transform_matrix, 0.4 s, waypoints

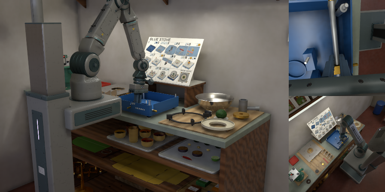R 376 -38 47, -15 0 -99, -99 -1 15, 11. Base. Camera -882 -1181 508, 74 64 -23, 65 -76 0
matrix: 0.010 -0.989 -0.146 0.376 -1.000 -0.011 0.005 -0.038 -0.006 0.146 -0.989 0.047; gripper: 0.011
base: 0.000 0.000 0.000

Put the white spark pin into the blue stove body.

matrix: 0.010 -0.989 -0.146 0.376 -1.000 -0.012 0.012 -0.038 -0.013 0.146 -0.989 0.056; gripper: 0.026
